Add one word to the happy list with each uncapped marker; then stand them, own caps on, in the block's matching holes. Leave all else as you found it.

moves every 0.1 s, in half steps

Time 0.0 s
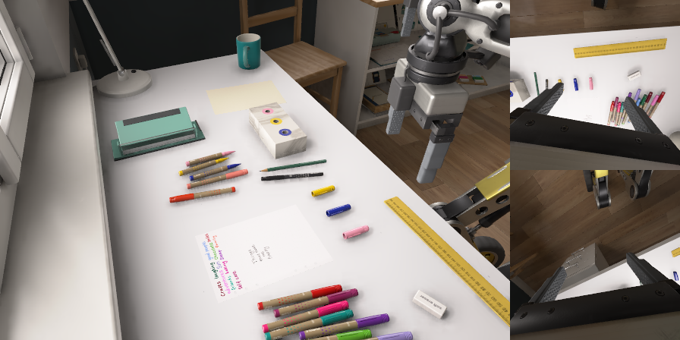C539 R591582464500600500508500400110e623538527 L555585364500600500509500400110e613542323

hold
B504500496
B516500486
B531499472
B544498461
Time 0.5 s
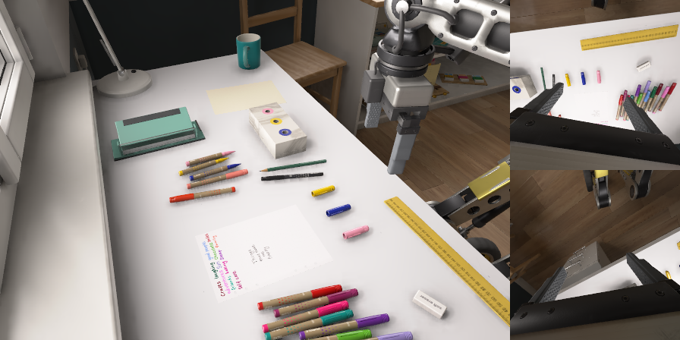C539 R585582468500600500502500400110e621538529 L543585371500600500503500400110e603542326

R498502502 L496502503 B553498453
B557498449
B556498450
B550498455
B540498464
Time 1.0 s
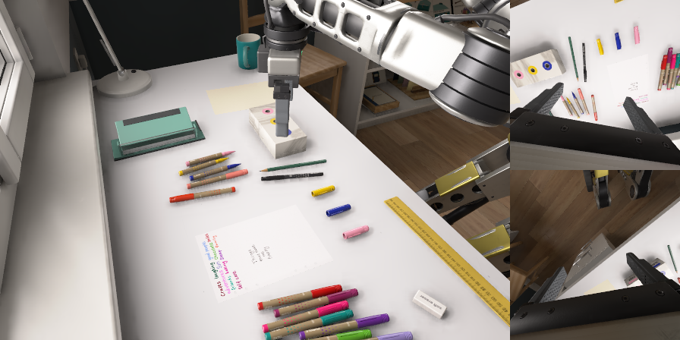C539 R566582485500600500484500401110e613539538 L508585397500600500485500401110e558542342

B526499476
B511499490
R501498497 L503498497 B503500504
L503498497 B503500518
B507500532
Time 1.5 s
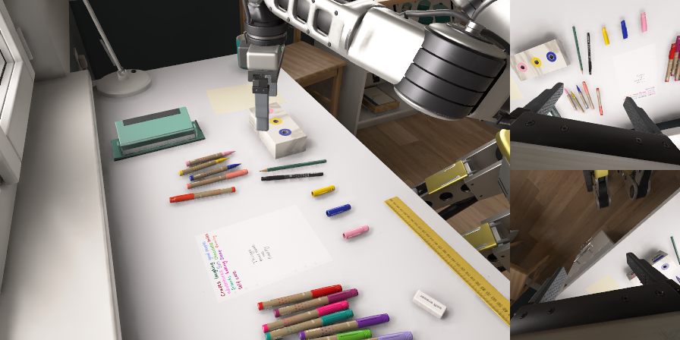C539 R560582486500600500485500401110e608538540 L502585397500600500485500401110e549542345

B512501544
R499500498 L501500497 B515501554
B518501563
B519501569
B520501573
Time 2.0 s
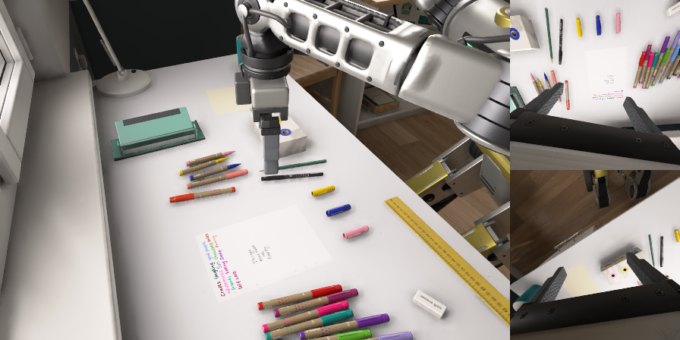C539 R538582467500600500508500400110e574538532 L502585367500600500508500400110e559542328

B520501574
B519501573
B518502569
B517501562
B515501553
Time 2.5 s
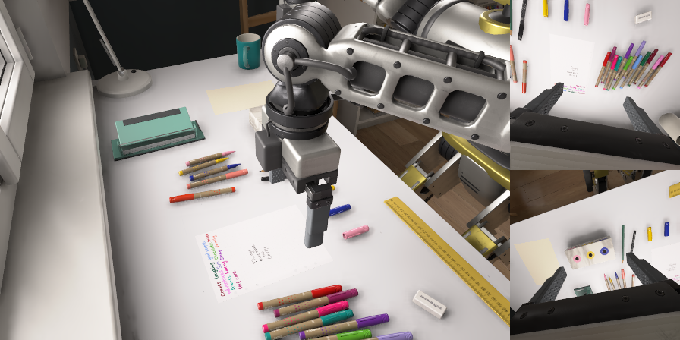C539 R519582440500600500533500406110e537538512 L510585335500600500534500406110e576542311

B511500543
B508500531
L500498502 B505500518
R500500502 L498500502
L498500502
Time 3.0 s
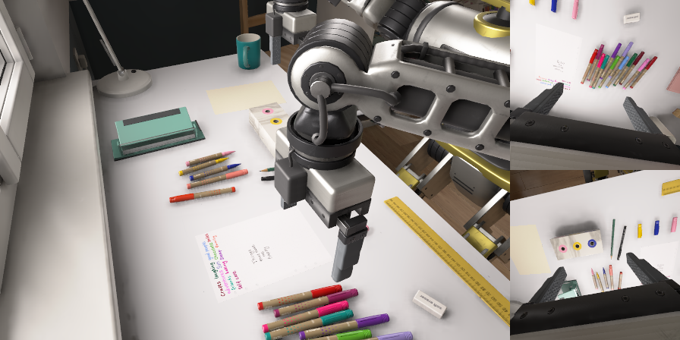C539 R515582431500600500541500409110e524538501 L514585325500600500541500409110e583542306

hold
L500500500
R500500500
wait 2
E499506
E496527
E492558
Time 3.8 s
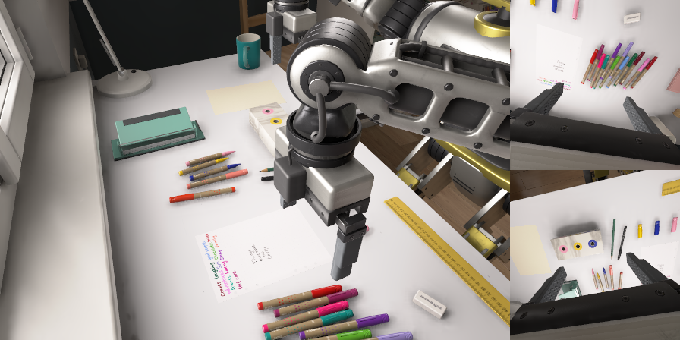C539 R515582431500600500541500409110e524538502 L514585325500600500541500409110e583542306

E488588
E485603
E486598
E490573
hold
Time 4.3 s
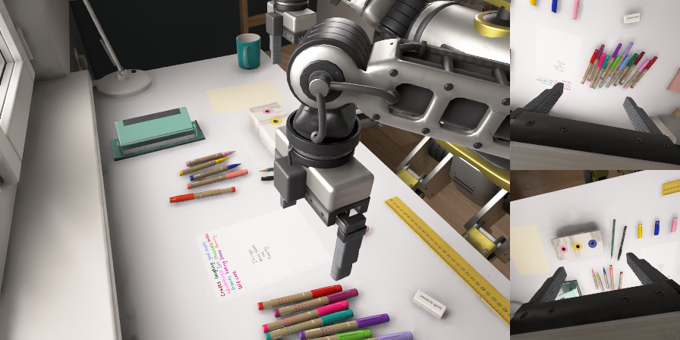C539 R515582431500600500541500409110e524538502 L514585325500600500541500409110e583542306

hold
hold
hold
hold
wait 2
R494506497500500498482 L498504502502496498494
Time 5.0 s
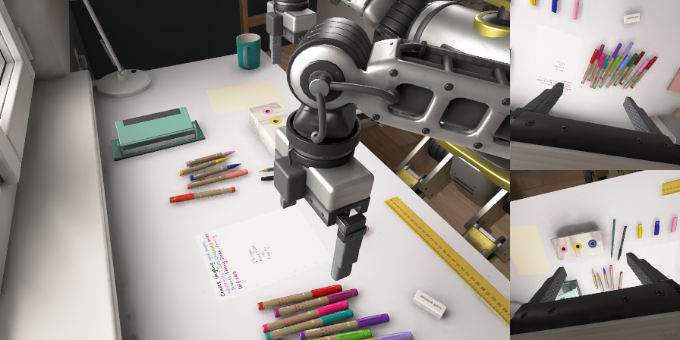C539 R515582431500600500541500409110e524538502 L514585325500600500541500409110e583542306

R483516492500500498463 L496512504506488497488
R462538480503500494500 L487528509515474494500
R441558470505500490480 L480540514523460490494
R426574462505500486500 L474550519529448489500
R418580459505500486482e459522431 L472554521532444487494
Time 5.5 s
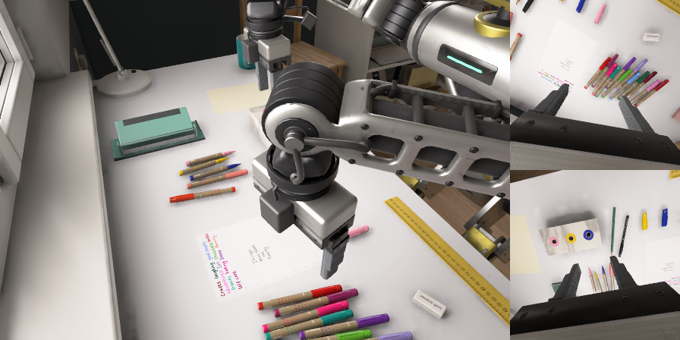C539 R503594425508600503541500409054e517542493 L510593328504598517566510426092e578548307

R416582457505502486500e460526421 L470556521534442487500
R416582457505502488481e463534416 L468556521534442487495
R420580459505500488500 L468554519532442487500
R424572462505500488500 L468554519532442487494
R443554470505500492500 L468552519534442487500e499544494
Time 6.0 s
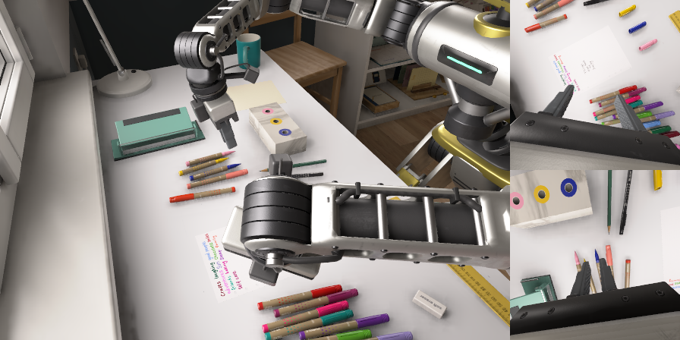C539 R481615414521597509540500408017e508552469 L501608334498588548596515476075e575561307

R464536480502500496500 L466552517533442487495e507542493
R483516492 L466552517532442487500e507544493
R494504497500500500500 L466552515529446489500
L473546511525456491500
L479542508519468494500
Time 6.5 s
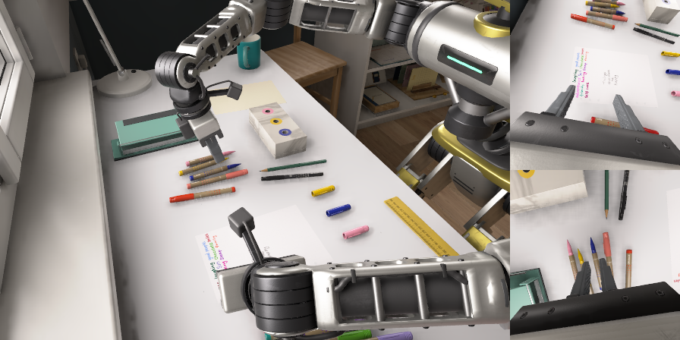C539 R476620411523597510540500408017e507556462 L493622338478572565596503529070e576573305

L488536503510482497500
L496530502
L500522502500498500500
L500514500
hold
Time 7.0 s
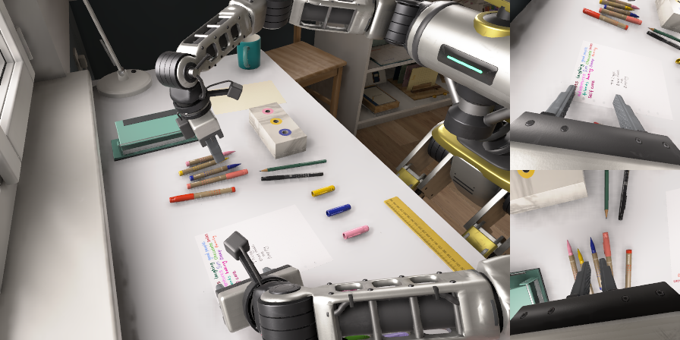C539 R476620411523597510540500408017e507556462 L491629339473569567593500538070e577578306

R498502500
hold
hold
R500510500
R500520500
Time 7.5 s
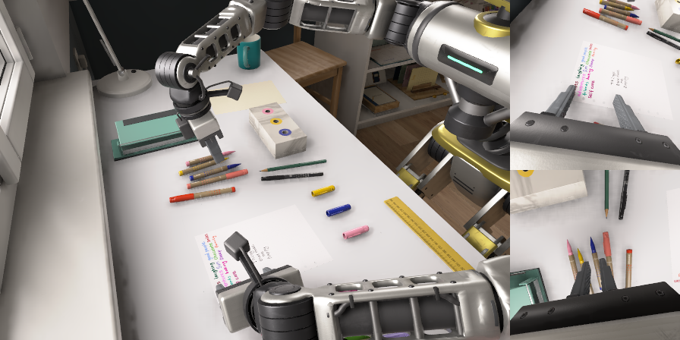C539 R476621411523597510540500408017e507556462 L491629339473569567593500538070e577578306

R500530502
R500532500
R500530500
R500524500
R498516500
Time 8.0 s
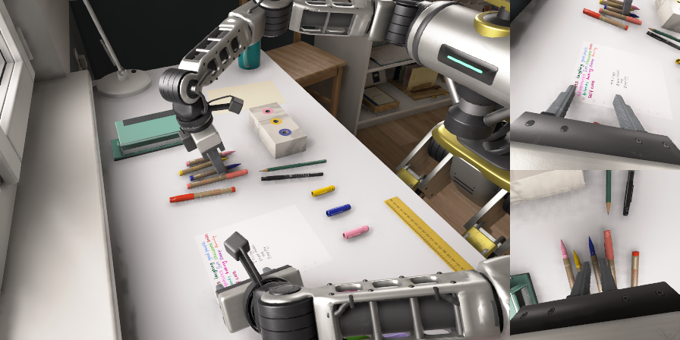C539 R476629411523597510540500408017e506560462 L491629339473569567593500538070e577578306

R498512500
hold
R500502500500500500483
hold
hold
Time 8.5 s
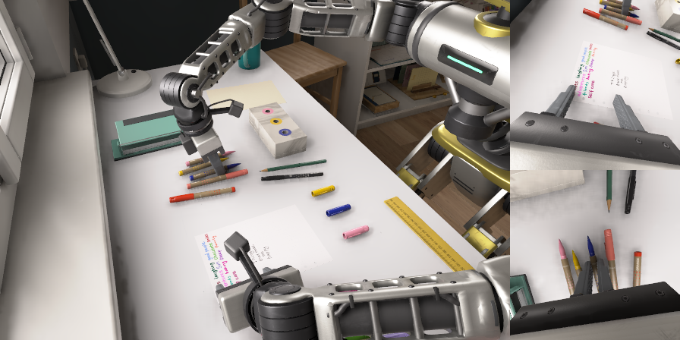C539 R476630411523597510540500408010e506561462 L491629339473569567593500538070e577578306

hold
hold
R500490500
R500478498
R501458488498500504500
R503442474493498511500
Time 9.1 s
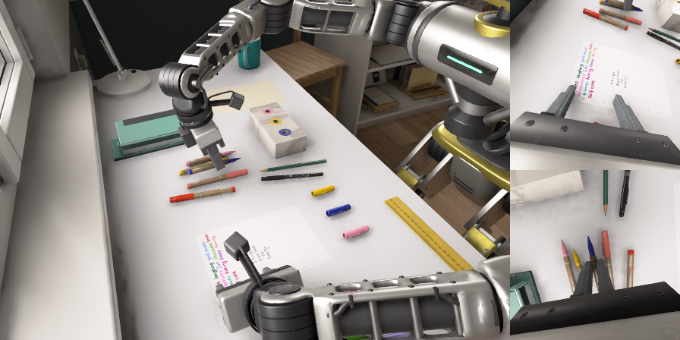C539 R476623410520598509540500408010e506559462 L491629339473569567593500537070e577578306

R508450445485494525500
R511470415478492536500e506464499
R514484391473490545500
R515490381468488551500
R517492377466488553500
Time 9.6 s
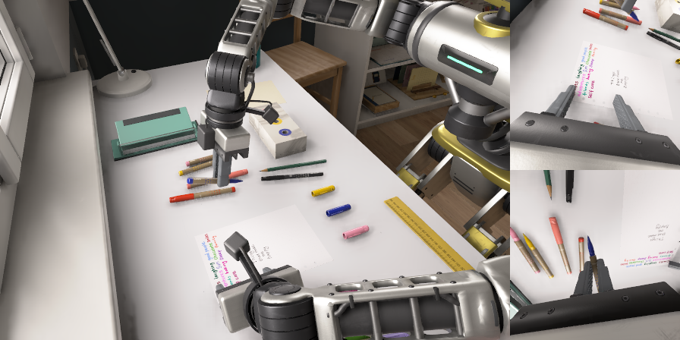C539 R479617384481597486549497413010e508550461 L491629339473569567593500538070e577578306

R517492377468490553500
R517490375468488553500
R517488375468488553500
R519488379468488551500
R520494387469490547500
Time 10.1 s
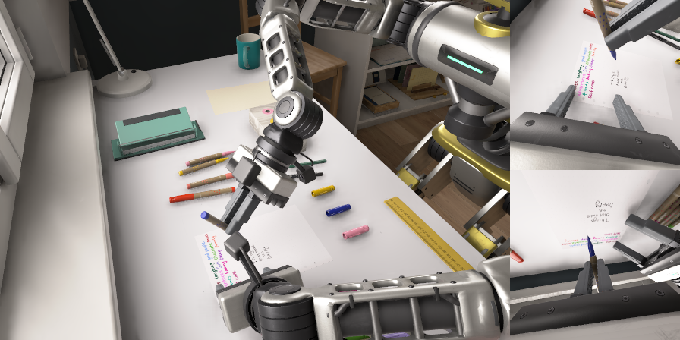C539 R485613351443570456560498420010e511548444 L491629339473569567593500538070e577578306

R515504411476492538500
R510514439483494528500
R503516468490496515500
R499514490
hold
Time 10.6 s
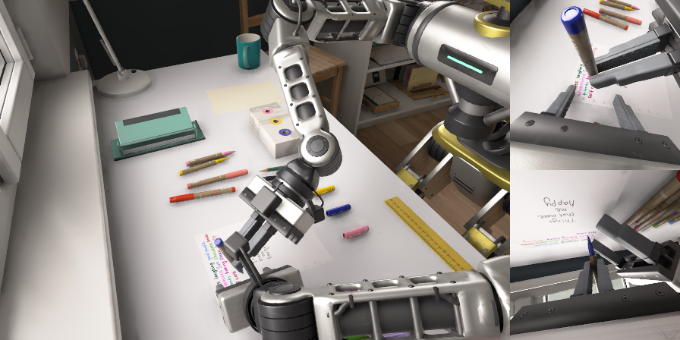C539 R487616339435554447563500422010e513556433 L491629339473569567593500538070e577578306

R500504500
hold
hold
R500506500
R500512500
R498514500
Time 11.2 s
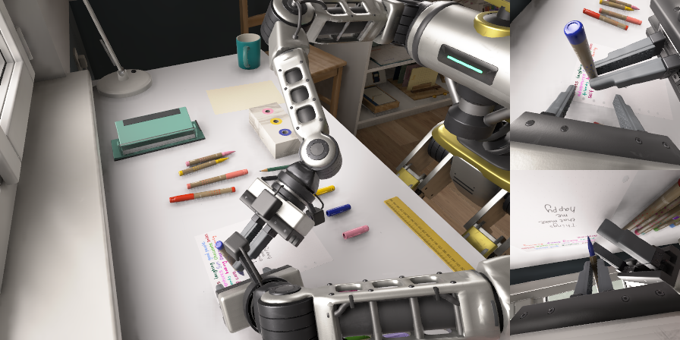C539 R487618339435554447563500422010e513557433 L491629339473569567593500538070e577578306

R498512500
R500508500
R500506500500500500500
hold
hold
R504506502
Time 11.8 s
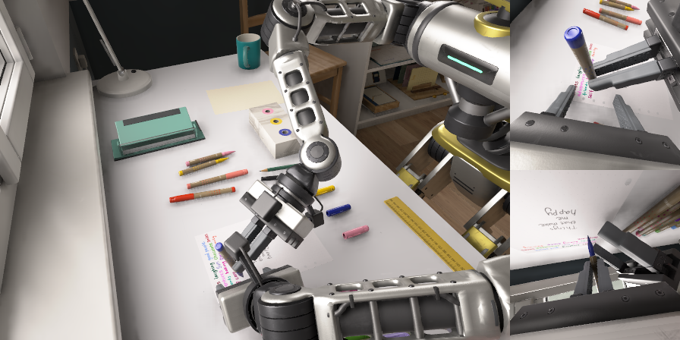C539 R487619339434554447563500422010e513558432 L491629339473569567593500538070e577578306

R508504503
R512504503
R512504503
R510504503
R508504501
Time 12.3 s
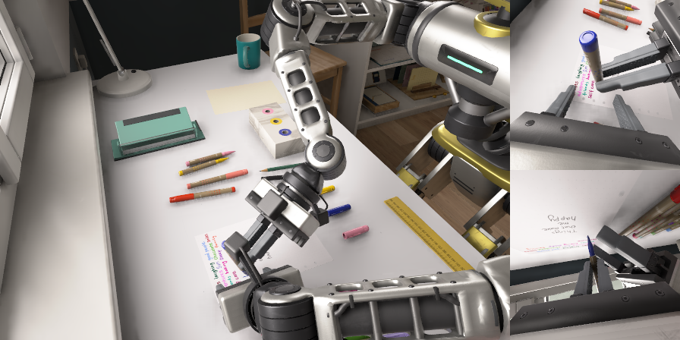C539 R489619340434554447563500422010e513557433 L491629339473569567593500538070e577578306

R508504499
R506504497
R505504494
R503504492
R499504492
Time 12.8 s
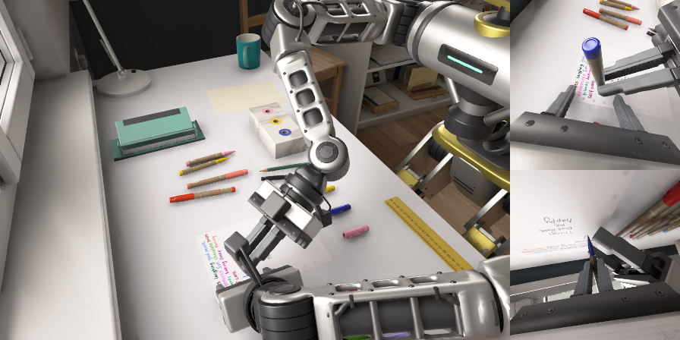C539 R490619339434554447563500422010e513557432 L491629339473569567593500538070e577578306

R497502494
R496500498
R494496499
R483494510
R474496519
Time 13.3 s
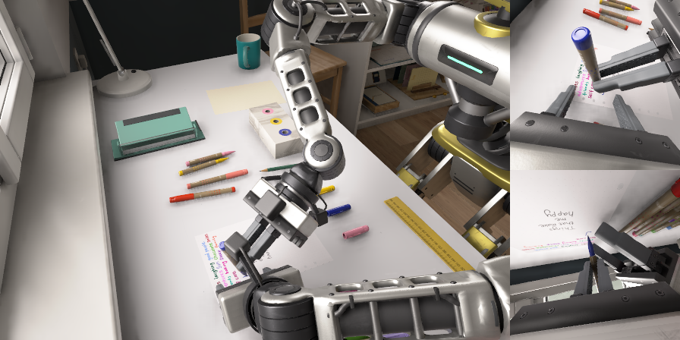C539 R487618340435554447563500422010e513557432 L491629339473569567593500538070e577578306

R480504516
R493508505
R502508498
R507504495
R511504495
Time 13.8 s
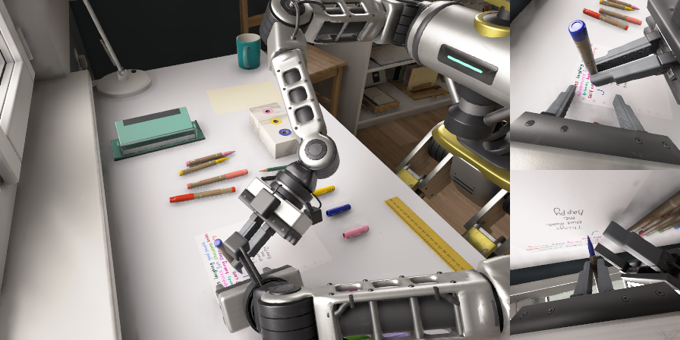C539 R487619341434554447563500422010e512557434 L491629339473569567593500538070e577578306

R510504497
R510504501
R512504505
R509504509
R503504508
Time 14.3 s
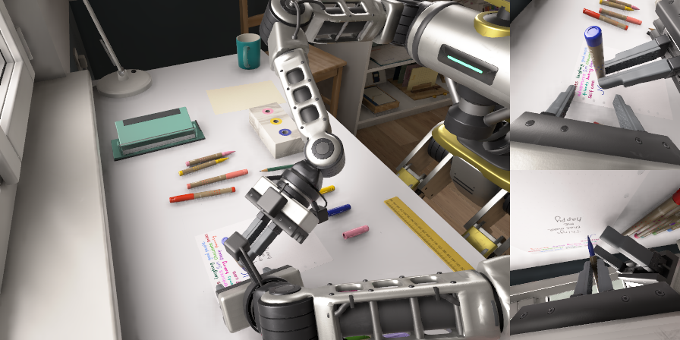C539 R489619342434554447563500422010e512557434 L491629339473569567593500538070e577578306

R499504508
R497504508
R493504507
R489504505
R486504501
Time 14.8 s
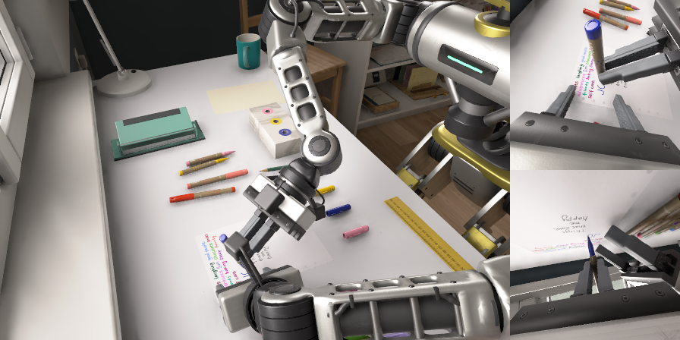C539 R488619343435554447563500422010e512557436 L491629339473569567593500538070e577578306

R486504497
R491504493
R495504491
R497504492
R501502492
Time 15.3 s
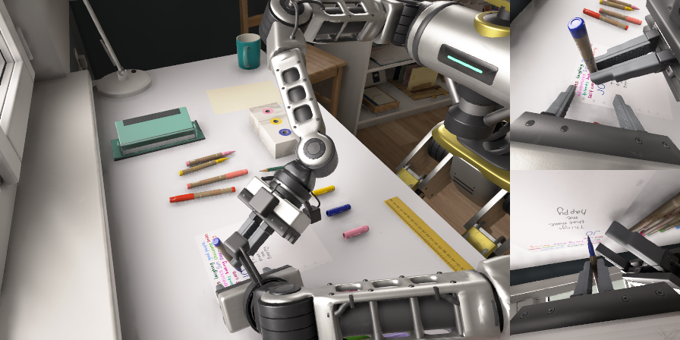C539 R486619342434554447563500422010e512557435 L491629339473569567593500538070e577578306

R503498494
R500494498
R495494508
R492498515
R495504512
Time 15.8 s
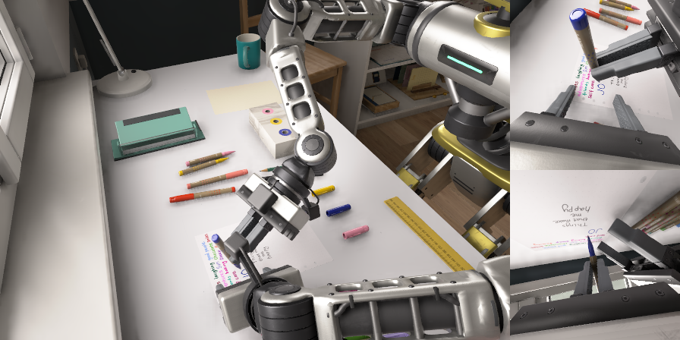C539 R486618343435554447563500422010e512557436 L491629339473569567593500538070e577578306

R497508506
R503508506
R507502511e500492504
R505498509
R502496504
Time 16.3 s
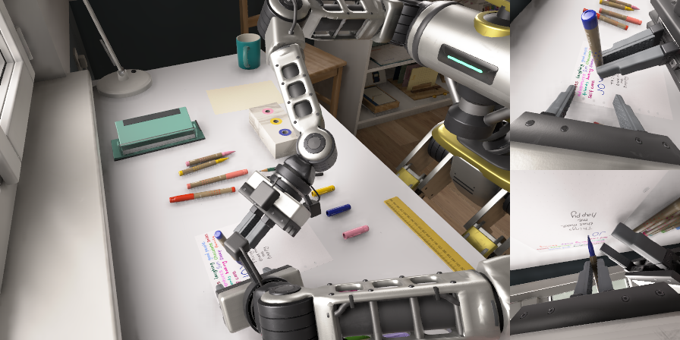C539 R486618345435554447563500422010e511556437 L491629339473569567593500538070e577578306

R492496503
R486498503
R488504501
R498508500
R508508499
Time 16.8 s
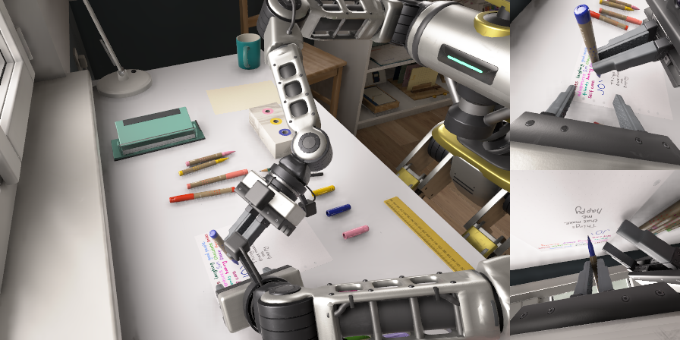C539 R485619345434554447563500422010e511556438 L491629339473569567593500538070e577578306

R514504497
R516504500
R514502501
R510498501
R504492502
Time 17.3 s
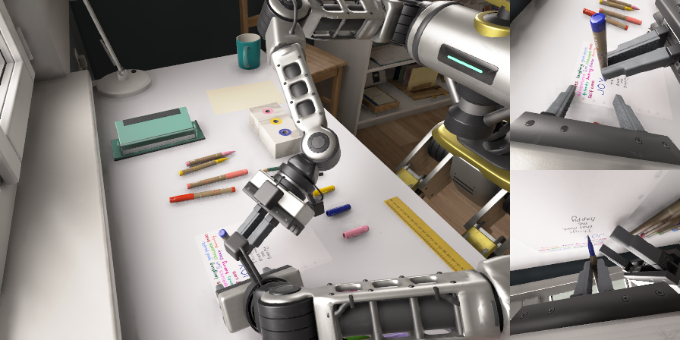C539 R488618346435554447563500422010e511556437 L491629339473569567593500538070e577578306

R499484506
R497480510
R497486508
hold
hold
R500492502
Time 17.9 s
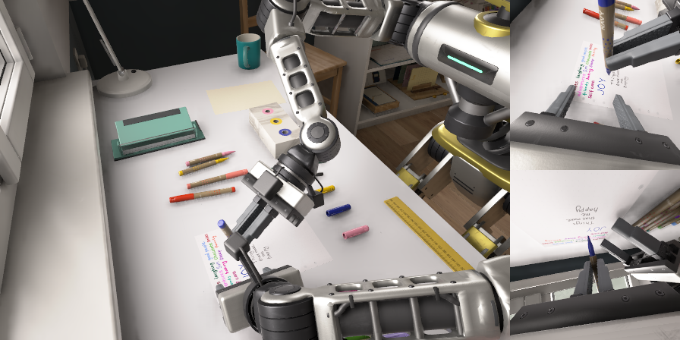C539 R488615347435554447563500422010e511553439 L491629339473569567593500538070e577578306

R499484506503502494500
R500490522510504483500
R498500540517508470500
R500512558525510456500
R501518570532512449500
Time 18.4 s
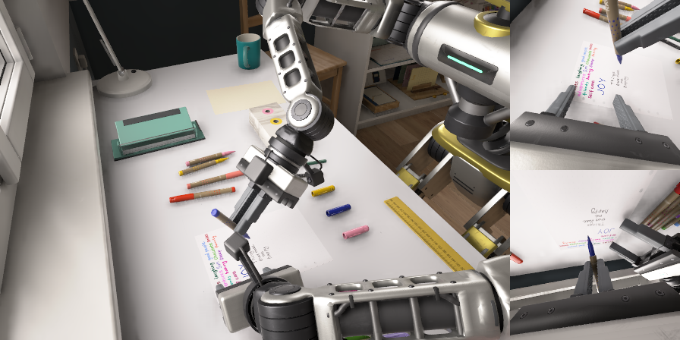C539 R488614356446573458558497419010e511547445 L491629339473569567593500538070e577578306

R502518575532514445500
R506518575532514443500
R508518577532514443500
R510518577532514443500
R510526573532512443500
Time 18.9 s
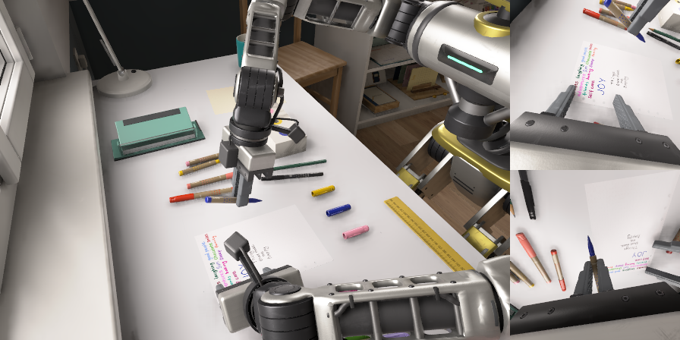C539 R489618377488599489545496411010e509549452 L491629339473569567593500538070e577578306

R509536569532512447500
R506544555524510458500
R504546537517506472500
R502534518510504485500
R499520506504502496513
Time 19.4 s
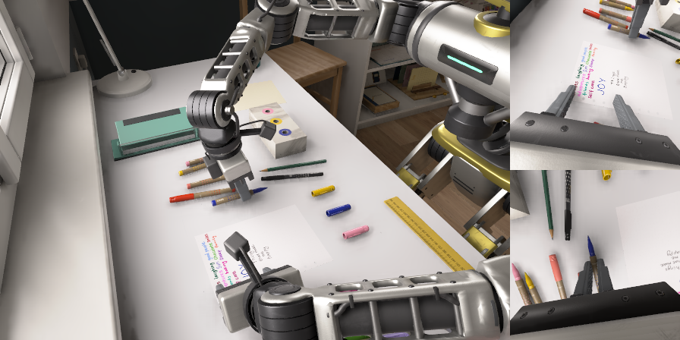C539 R490629389522597508537500407010e508559449 L491629339473569567593500538070e577578306

R500510502
hold
hold
hold
hold
R498490500
